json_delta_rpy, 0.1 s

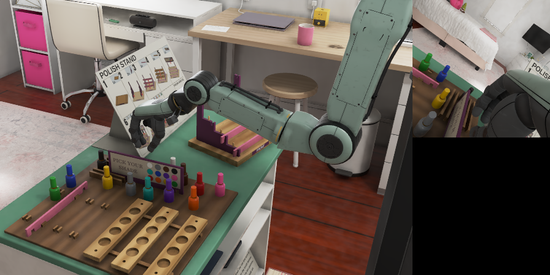R 562 -282 134, 16 -12 -98, 81 -55 20, 15, tips 19 39 149, 31 73 150, 9 73 150, -13 48 79. Base. Camera 480 900 803, -6 -87 -48, -100 6 2

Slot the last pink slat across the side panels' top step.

{"arm": {"position": {"x": 19.5, "y": 13.5, "z": -2.1}, "rotation": {"roll": 0.1, "pitch": -0.3, "yaw": 0.6}}}
